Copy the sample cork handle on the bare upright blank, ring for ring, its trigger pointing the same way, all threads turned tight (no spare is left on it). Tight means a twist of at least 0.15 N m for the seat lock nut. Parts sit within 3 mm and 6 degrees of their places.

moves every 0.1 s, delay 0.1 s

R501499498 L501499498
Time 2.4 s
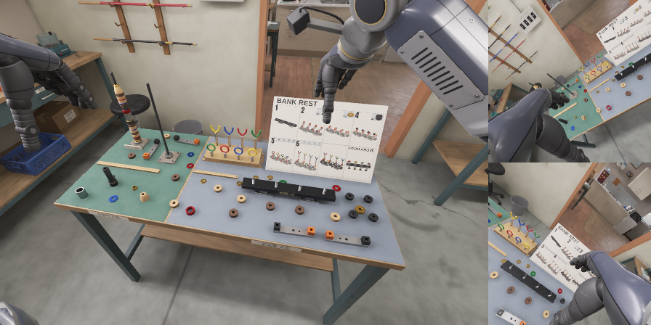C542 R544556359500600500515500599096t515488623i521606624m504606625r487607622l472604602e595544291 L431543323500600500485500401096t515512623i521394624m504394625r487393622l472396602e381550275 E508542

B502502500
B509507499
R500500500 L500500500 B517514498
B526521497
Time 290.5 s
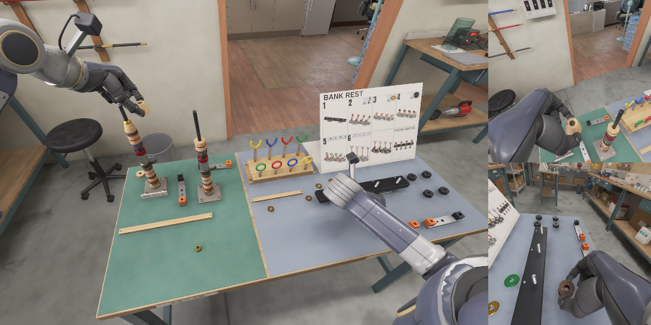C545 R589641349507588546599500485017t515523624i515566626m506544569r491540562l479539556e605605268 L440568364546588509519500402014t516476624i515437626m507456567r490459559l478459554e386563275 E488545

R462465506500482500500t501507499i501493498m500500497r500501498l500501498e503488518
R458469507501482500500t501509498i501491497m500500497r500501498l500501498e499489522
R457470507501482500500t501507499i501493498m500500497r500501498l500501498e497489525
R457470506500482500500t501509498i501492498r499501498l500501498e494489527
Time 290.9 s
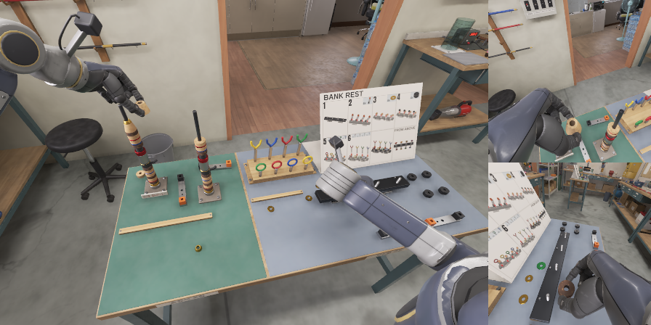C545 R570627352495588547599500513016t515523624i515566625m506544566r491541559l479540554e605600277 L440568365546588509519500402014t516476624i515437626m507456567r490459559l478459554e386563275 E488545

R457470506500482500500t501507499i501493499m500501498r499501498e492488528
R457470507500482500500t501506499i501495499m500501499e491486529
R457471507500482500500m500500501e489485530
R457471507500482500500t501507499i501493498m500500501e487485529
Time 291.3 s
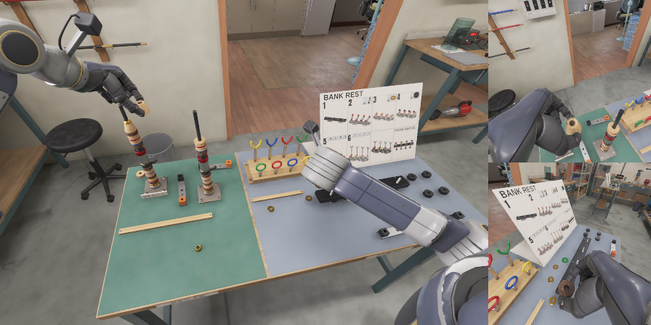C545 R551614355482589543592499539017t516524624i516566626m506544565r490542558l478541553e602594289 L440568364546588509519500402014t516476624i515437626m507456567r490459559l478459554e386563275 E488545

R457470507500482501500t501508499i501491498r500501500e486484528
R457470507500482501500t501510498i501490498m500501499r500501499l500500499e485483527
R457470507501482500500t501511497i501490497m500501498e483481527
R457470507501482500500t501512497i501488497r500501498l500501499e482481525
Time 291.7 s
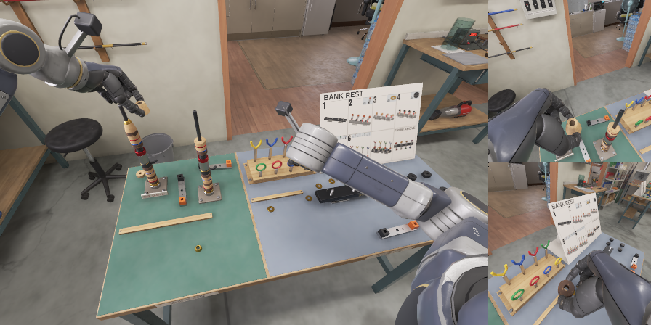C545 R531601359471589537578499562016t516524624i515566625m506545564r490542557l478541552e595586302 L440568364546588509519500402014t516476624i515437626m507456567r490459559l478459554e386563275 E488545

R457470507500482501500e481482523
R457470507500481501500m500500499e480481521
R457470507500482500500e480482520
R457470507501482500500e476480519
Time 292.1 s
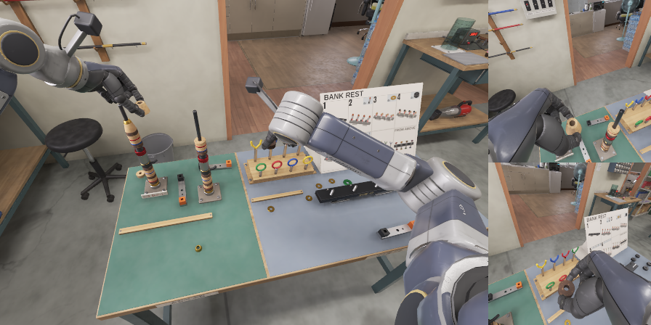C545 R512588362462589527558500581016t516524624i515565626m507545563r490543556l478542551e586577312 L440568364546588509519500402014t516476624i515437626m507456567r490459559l478459554e386563275 E488545

R457470508501482501500e478481516
R457470508500482501500
R457470507500482500500
R457471507500483500500
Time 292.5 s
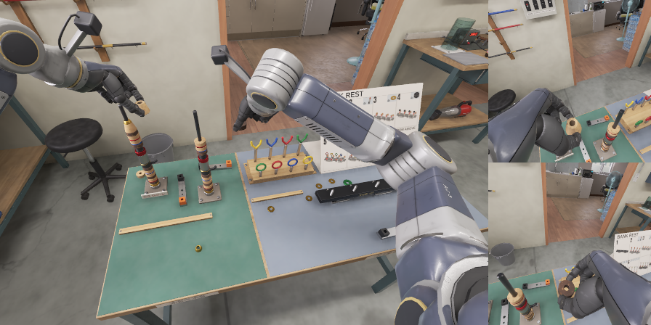C545 R494577365457589517537500593016t516524624i515565626m507545563r490543556l478542551e575569319 L440568364546588509519500402014t516476624i515437626m507456567r490459559l478459554e386563275 E488545

R458474507501486501500e473482510
R466481506501492501500
R476489504
R487495501t500509498i502490497
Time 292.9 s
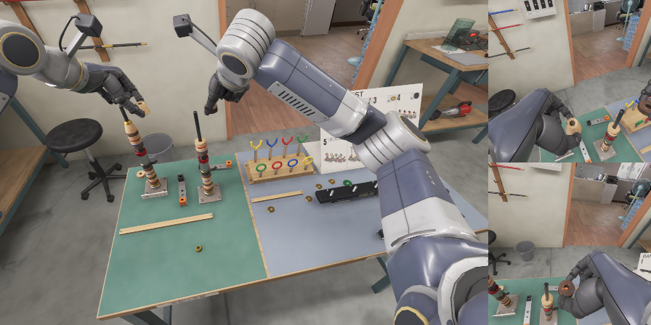C545 R479569368455589511524500597016t516524624i515566626m507545563r490543556l478542551e563562323 L440569364546588509519500402014t516476624i515437626m507456567r490459559l478459554e387564275 E488545

Rt500506499i501494498
Rt500505499m500499502r500499501l501499501
Ri500495499m500499503r500499502l501499502
hold
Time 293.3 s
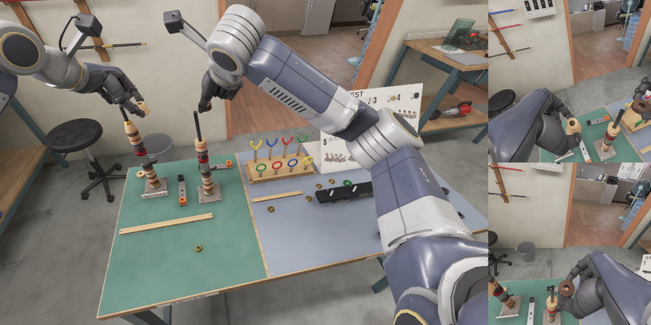C545 R478569368455588511524500597017t516523624i515566625m507544564r490542557l479541552e562562323 L440568364546588509519500402014t516476624i515437626m507456567r490459559l478459554e386564275 E488545

Rm500500502r500500502
hold
R501500499
hold
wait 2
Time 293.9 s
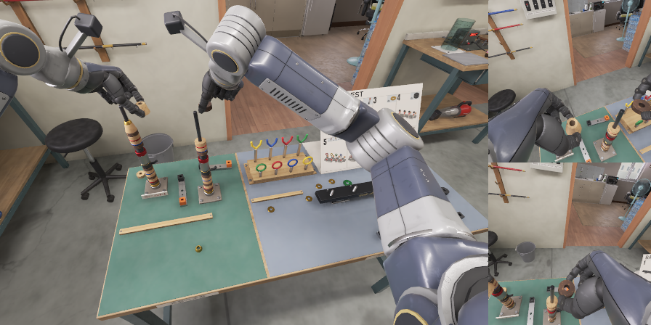C545 R478569369455588511524500597017t516524624i515566626m507544566r490542559l479541553e562562323 L440568364546588509519500402014t516476624i515437626m507456567r490459559l478459554e386564275 E488545

R495500500
R489500502
R486500503
R486501503
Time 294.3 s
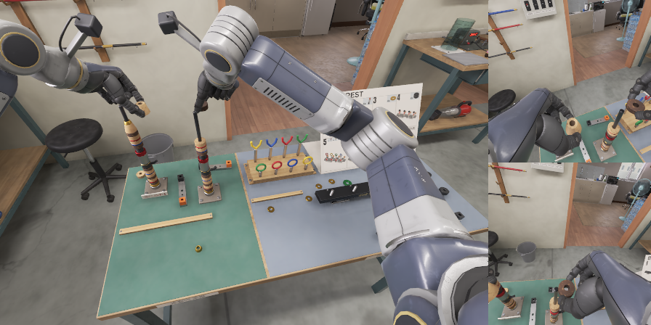C545 R474569370455588511524500597017t516524624i515566626m507544566r490542559l479541553e559562323 L440568364546588509519500402014t516476624i515437626m507456567r490459559l478459554e387564275 E488545

R490502501
R495504500
R499506500
R500507499
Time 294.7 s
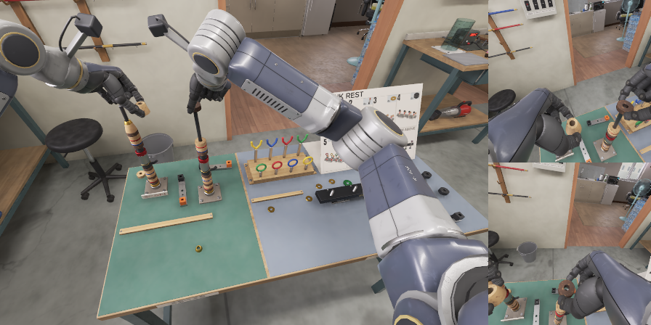C545 R471571371455588511524500597017t516524624i515566626m507544566r490542559l479541553e556563324 L440568364546588509519500402014t516476624i515437626m507456567r490459559l478459554e387564275 E488545

R501508499
R501511499e505506499
R501518499e505509499
R501526499e506516498
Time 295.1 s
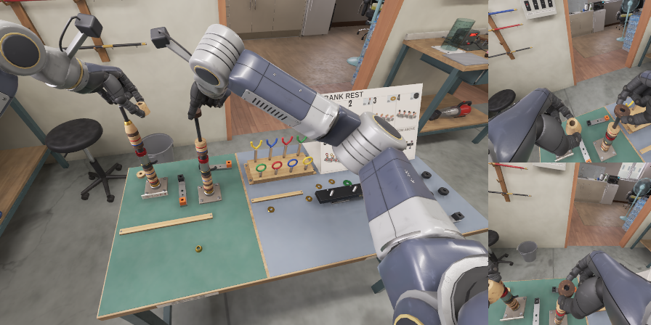C545 R471577371455588511524500597017t516524624i515566626m507544566r490542559l479541553e558565323 L440568364546588509519500402014t516476624i515437626m507456567r490459559l478459554e387564275 E488545

R501534499e507521497
R501537499e507523496
R501533499e505520496
R501525499e503514497
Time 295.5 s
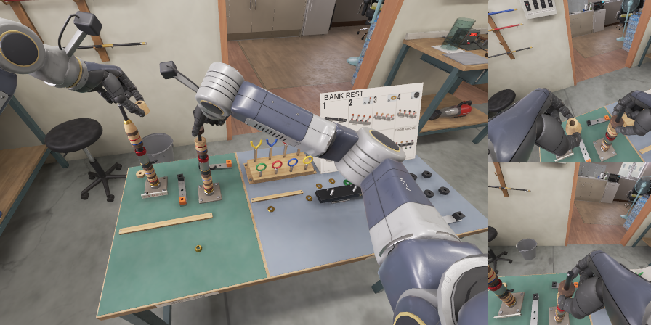C545 R471591371455588511524500597017t515524624i515566626m507544566r490542559l479541553e560574322 L440568364546588509519500402014t516476624i515437626m507456567r490459559l478459554e387563275 E488545

R501515498
R501508498
hold
R501501499t499505499i501493498m500500501
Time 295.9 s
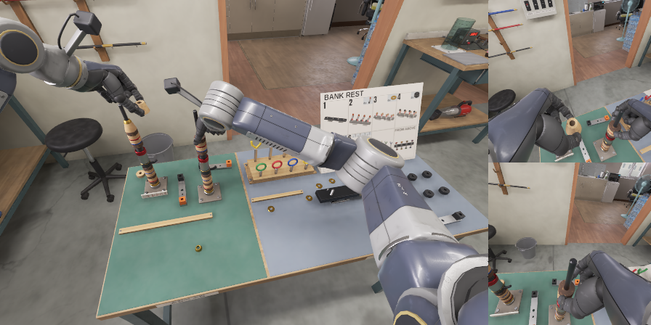C545 R471596370454588511524500597017t516524624i515566626m507544566r490542559l479541553e561576321 L440568364546588509519500402014t516476624i515437626m507456567r490459559l478459554e387563275 E488545

hold
hold
R502500499t500503500i501497500 L510499501e503496504
R505499498t500501500i500500501m500500499 L520500504e507495509
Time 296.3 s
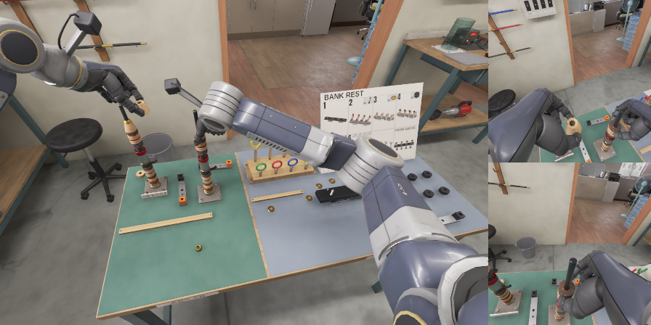C545 R471596370455588511524500597017t516523624i515566626m507544567r490542559l479541553e561576321 L443568365546588509519500402014t516476624i515437626m507456567r490459559l478459554e387563275 E488545

R515498495t500499500i500502500 L531500506e513495516
R525499490500499499500t500497500i500503500 L539500508e517493520
R526507479500495497500t500494500i500508499m500500502r500500501l500500501 L544500509
R521519468500492495500i500508500m500500505r500500502l500498503e523511490 L543499509
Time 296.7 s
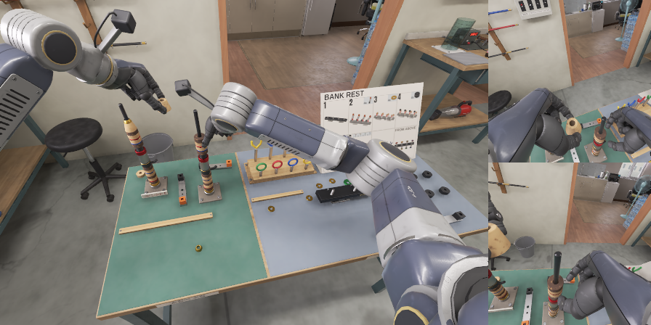C545 R480598364457590509520499598023t515520624i515572625m507544567r490542560l479541554e569578319 L459568369546588509519500402014t516476624i515437626m507456567r490459559l478459554e393559283 E488545

R506529463500491493500t500497500m500500506e513512492 L535500507
R493535463500490493500m500500505r500500502l500498503e501513495 L525500504
R486538464500490493500m500500504r500500502l501499502e494514497 L514502502
R485538464499490493500e491513498 L506502501
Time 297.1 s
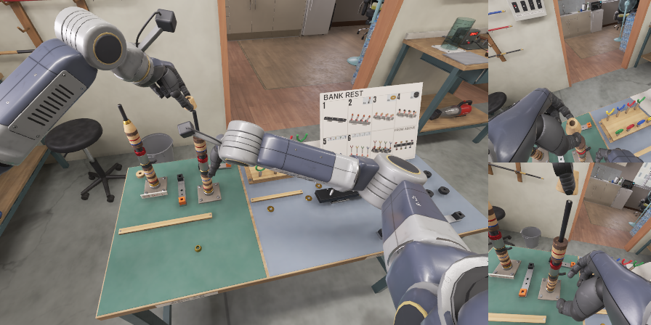C545 R478612350464593504507498600027t515518624i515575626m507544573r490542562l478539557e571584316 L468569371546588509519500402014t516476624i515437626m507456567r490459559l478459554e400558288 E488545

R486538463499490492500r500500502l501500502e489513498 L502501500
R487538463500490493500r500500502e487513498
R487538464500490493500e486513498
R487538464500491493500r500499501e483513498
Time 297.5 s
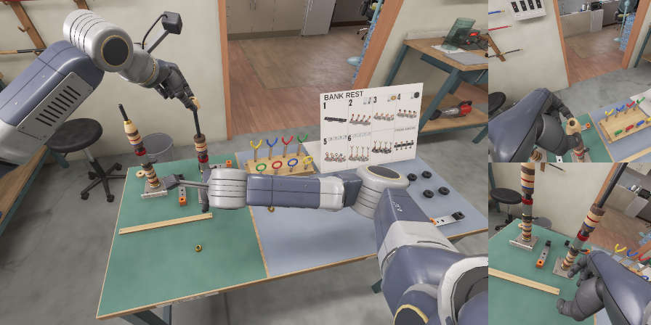C545 R473629334475597499491499600027t515518624i515575626m507544574r490542564l479538559e566590315 L469569371546588509519500402014t516476624i515437626m507456567r490459559l478459554e400558289 E488545

R488539465500491493500r500499501e481513497
R489539467500492494500e483514496
R492532476r500499501e489512496
R496524486500499499500
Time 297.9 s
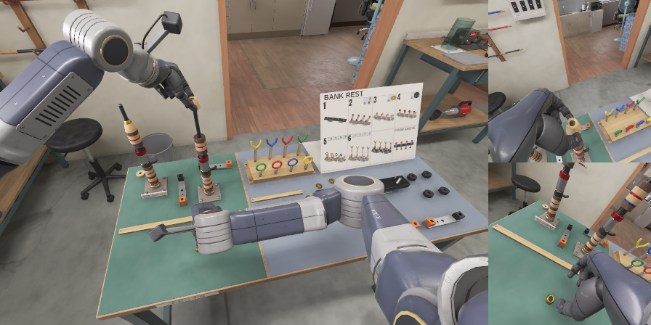C545 R468647320483599497481500598027t515518624i515575626m507544574r490541565l479539559e559596314 L469569371546588509519500402014t516476624i515437626m507456567r490459559l478459554e401558289 E488545

R498513493
hold
hold
R501499500
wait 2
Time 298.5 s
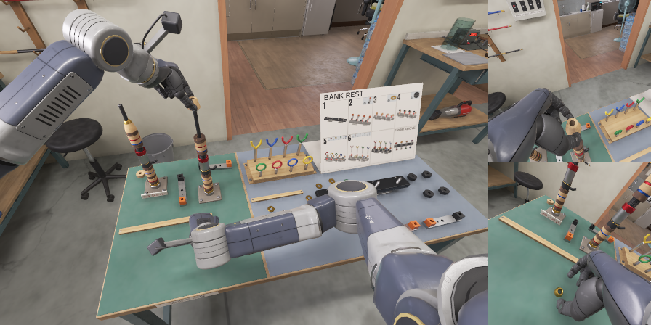C545 R467649319483599497481500598027t515518624i515575626m507544574r490540566l479539559e558598313 L469569371546588509519500402014t516476624i515437626m507456567r490459559l478459554e401558289 E488545

L501499498
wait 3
R500507499t500505500i500495500 L501501499
R500515499 L501503499
R500518499i500494500 L501505499
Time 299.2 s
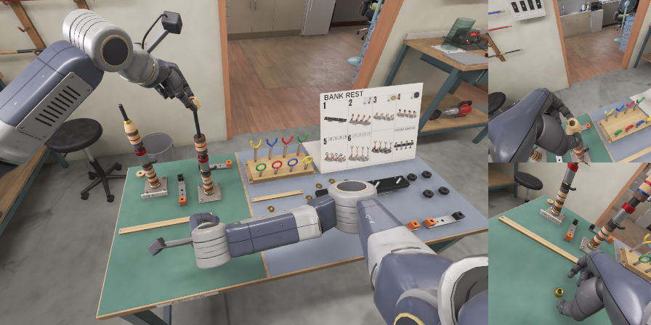C545 R467652319483599497481500598022t515521624i515572626m507544574r490540566l479539559e558599312 L469570371546588509519500402014t516476624i515437626m507456567r490459559l478459554e400558289 E488545

R500516499t500504500i500496500 L501506499
R501511499t500501500 L500508498
R501506499t500506499i501493498m500500499r500500499l500501499 L500511498
Rt499500500i500498500m499500500r500500501l500501501 L500516499
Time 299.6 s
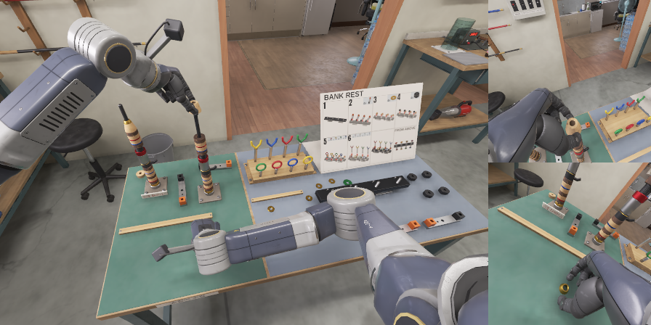C545 R467658319483599497481500598018t516524624i515568626m507544574r490540566l479539559e558601311 L469573371546588509519500402014t516476624i515437626m507456567r490459559l478459554e400561288 E488545

Rt500504499i500495499m500500499r500500499l500501500 L500522499
Rt500507499i500494499m500500497r500500497l500500498 L501528499
Rt499500500i499503500m500500501r499500500l500499500 L501532499e497515496
R500500499r500500501e500497502 L501528499e497513496
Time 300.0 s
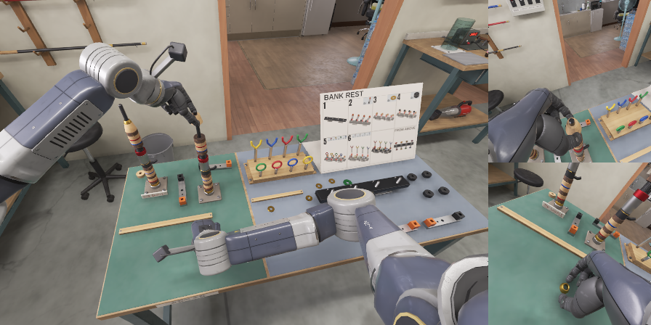C545 R467658319483599497481500598009t516529623i516562624m507544572r490540564l479539558e558602311 L469584371546588509519500402014t516476624i515437626m507456567r490459559l478459554e399568287 E488545

Rr500500502l500500502 L500521499
Rt500496501 L500513498
L500507498
L501502499
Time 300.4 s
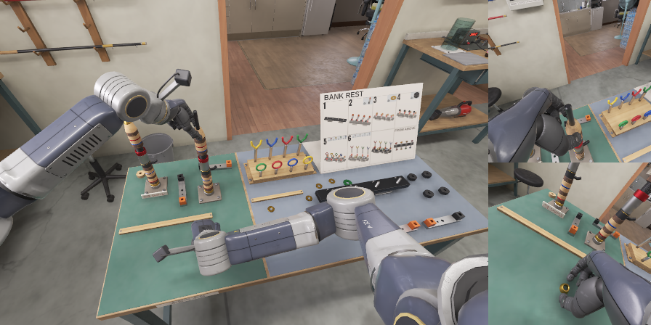C545 R467658319483599497481500598014t515527624i515568625m506544574r490540566l479539560e558601311 L469592371546588509519500402014t516476624i515437626m507456567r490459559l478459554e398572286 E488545

Rt500497501 L501501499
Lt501493499i501508498m500500499
Lt501492499r500499499l500500499
Rt500503500i500497500 Lt501493499i501507498m500500499
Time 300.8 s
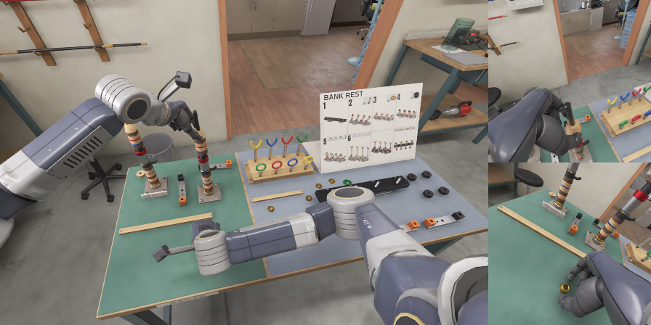C545 R467658320483599497481500598015t515526624i515568625m506544574r490540566l479539560e558601311 L469593371546588509519500402014t516476624i515438626m507456567r490458559l478459553e398572286 E488545

Rt500505500i500496500 Lt500498500i500502500r500500499
Rt500505500 Lt500501500i500499500m500500501r500501501l500500501
Rt500506500i500496500 Lt500502500i500497500
Rt500506499i500496500 Lt500504500i500497500
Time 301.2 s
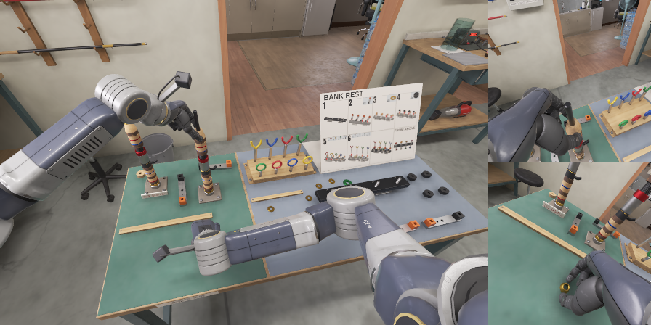C545 R467658319483599496481500598010t515529625i515564625m506544574r490540566l479539560e558601311 L469593371546588509519500402017t516478625i515435626m507456567r490459560l478459554e398572286 E488545

Rt500506499i500496500 Lt500504500i500496500
Rt500506499i500496500 Lt500507500i500489500m500500502r500500502l500500502
Rt500502500i501495500 Lt499504500r500501504
Rt500503499i500497499m500500499 Lt499501500i500494500r500501505
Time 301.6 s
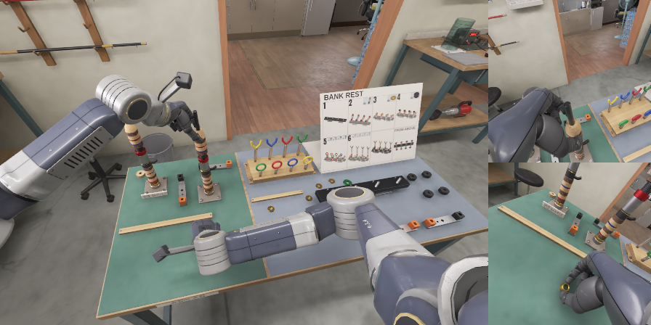C545 R467658319483599497481500598005t515532625i515561626m506544574r490540566l479539560e558601311 L469593371546588509519500402027t516483625i515426626m507456569r490459562l478459556e398572286 E488545

Rt500507498i501493498m500500497r500500497l501500497 Lm499500505l500500502
Lr500500502
R501498500t501509498i501493498m500500497r500500497 L499499499t500499500r500500501
R501496500m500500497r500500497l501500497 L497499498r500500501l501502502
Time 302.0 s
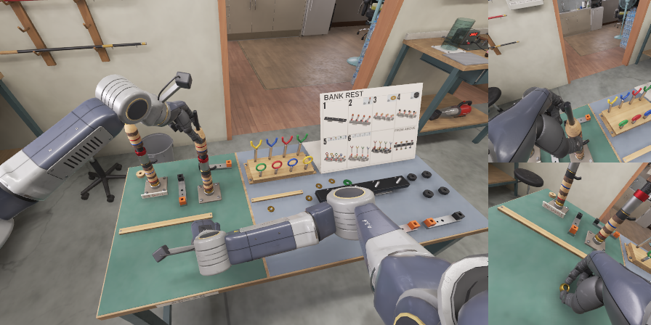C545 R467658319483599497481500598004t515533624i516560625m506544571r490540563l479539557e558601311 L469593371546588509519500402027t515482625i515425626m506456573r490460565l478459557e398572286 E488545

R500493500m500500497r500500497 L488496496m500500501
R500490499i501493498m500500497 L478492494l501501501
R500481499m500500497r500500497l500500498 L467486492l501500501
R501471501e502488507 L460480491e481493484
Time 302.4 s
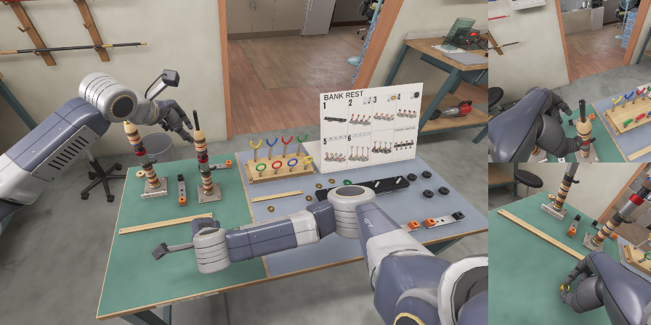C545 R467651320483599497481500598004t515533624i516560625m506544567r491540559l479539554e558600312 L457589369546588509519500402026t515482625i515425626m506457574r490460566l479461559e393572281 E488545

R505461506m500500497r500501498l500501498e505481510 L459474490e481488484
R509454511e509478511 L461470490e485487485
R514453518e515477510 L463469491
R517455523m500501498r499501499l500501499e520477508 L466470492
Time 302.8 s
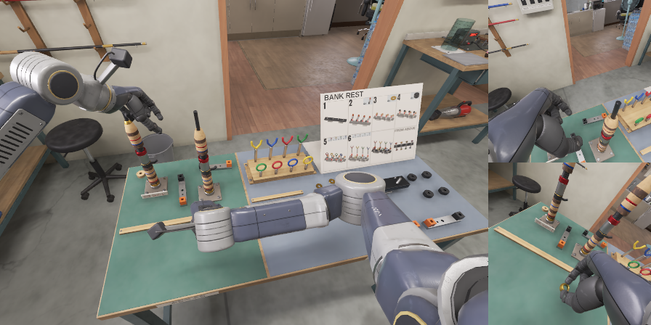C545 R471634325483599497481500598004t515533624i516560625m507544565r491541558l479540553e562590316 L442577366546588509519500402026t515482625i515425626m506457574r490460566l479461560e386567274 E488545

R519456526e520478505 L473476493
R519457527e520477504 L481483495
R517457528r500502499e517478503 L491491497
R514457530e513478503
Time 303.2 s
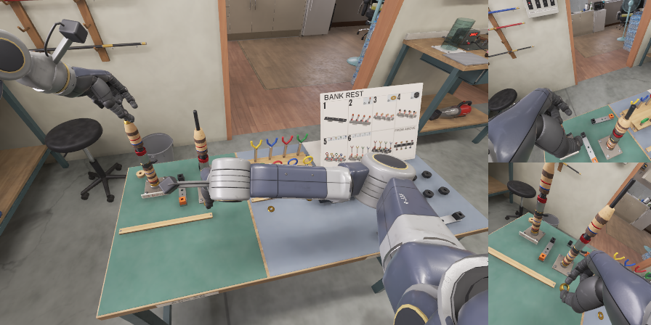C545 R479613338483599497481500598004t515533624i516560625m507545564r490542557l479541552e570581318 L433570364546588509519500402026t515482625i515425626m506457574r490460566l479461560e384563271 E488545

R511457530e508477504 L501499499
R509457531e505478504
R506457531e499476505
R503457531e496476505
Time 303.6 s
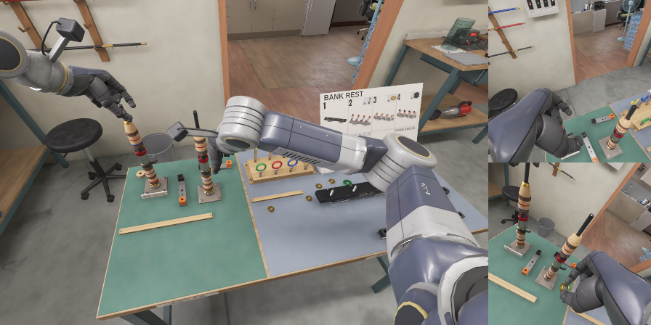C545 R483594352483599497481500598004t515533624i516560625m507545564r490543557l479541552e572570320 L433570364546588509519500402026t515482625i515425626m506457574r490460566l479461560e384563271 E488545

R500457532e491477505
R498458532e488476505
R496459532e483475505 Le501501502
R494460530e480474504
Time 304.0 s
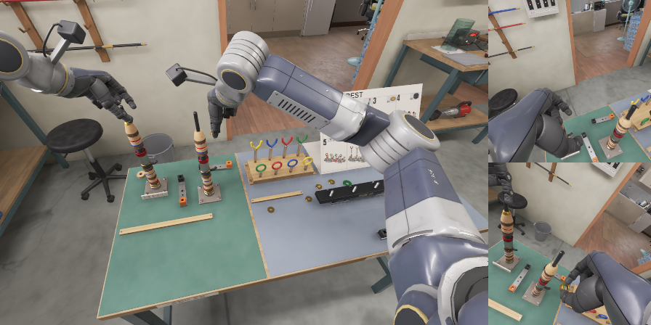C545 R482575367483599496481500598004t515533624i516560625m507545564r490543557l479541552e566558322 L433569364546588509519500402026t515482625i515425626m506457574r490460566l479461560e383563271 E488545

R491468521
R489479511
R492491504
hold
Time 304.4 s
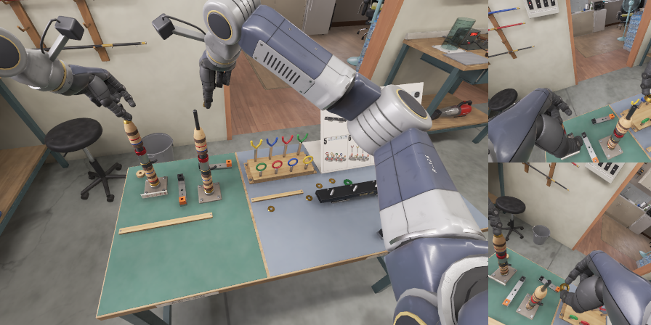C545 R478568372483599496481500598004t515533624i516560625m507545564r490543557l479541552e559552323 L433569364546588509519500402026t515482625i515425626m506457574r490460566l479461560e384563271 E488545

hold
R502499499
R501499499
R495500496
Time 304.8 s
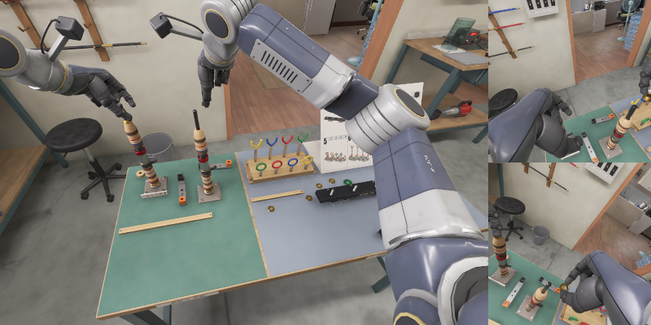C545 R478568372483599497481500598004t515533624i516560625m507545564r490543557l479541552e559552323 L433569364546588509519500402026t515482625i515425626m506457574r490460566l479461560e384563271 E488545

R488500494
R485500493
R485500493
R490501495
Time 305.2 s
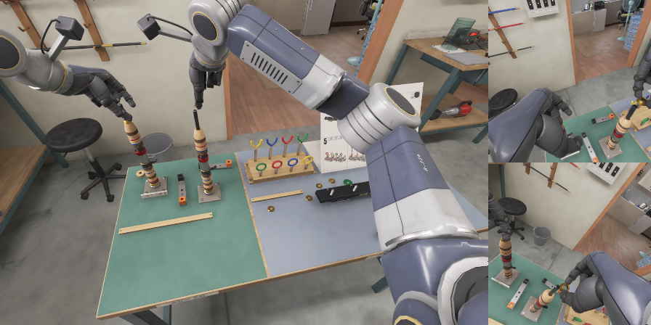C545 R472568370483599497481500598004t515533624i516560625m507545564r490543557l479541552e554551324 L433569364546588509519500402026t515482625i515425626m506457574r490460566l479461560e384563271 E488545

R496503498
R500504500
R501504501
R502504501
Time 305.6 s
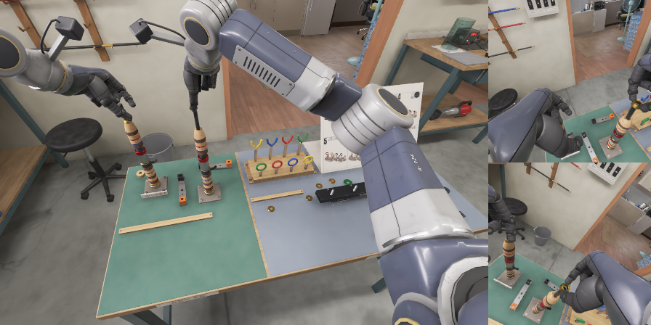C545 R470570370483599497481500598004t515533624i516560625m507545564r490543557l479541552e553552324 L433569364546588509519500402026t515482625i515425626m506457574r490460566l479461560e384563271 E488545

R502504501
R502504500
R501504500
R501506499
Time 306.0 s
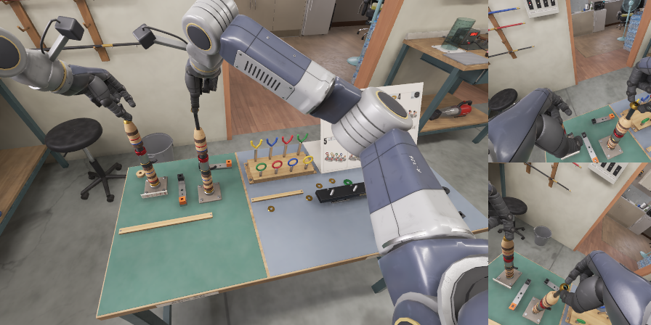C545 R471572371483599497481500598004t515533624i516560625m507545564r490543557l479541552e554553324 L433569364546588509519500402026t515482625i515425626m506457574r490460566l479461560e384563271 E488545

R501509499
R501515499e505506500
R501520499
R501522499
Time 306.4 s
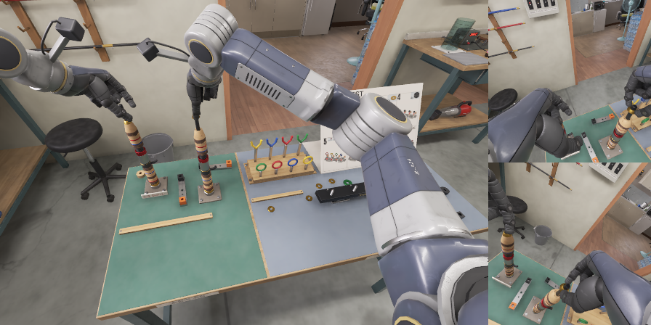C545 R471580371483599497481500598004t515533624i516560625m507545564r490543557l479541552e555557324 L433570364546588509519500402026t515482625i515425626m506457574r490460566l479461560e384563271 E488545

R501523499
R500516499
R501508499
R501503499
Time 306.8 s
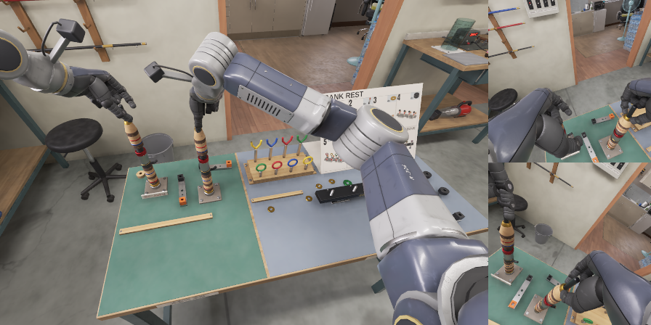C545 R470586370483599497481500598004t515533624i516560625m507545564r490543557l479541552e556562324 L433570364546588509519500402026t515482625i515425626m506457574r490460566l479461560e383563270 E488545

hold
hold
R502500499t501504499i501496499
R504499500t500501500i500499500
R512498502t500498500i500502500
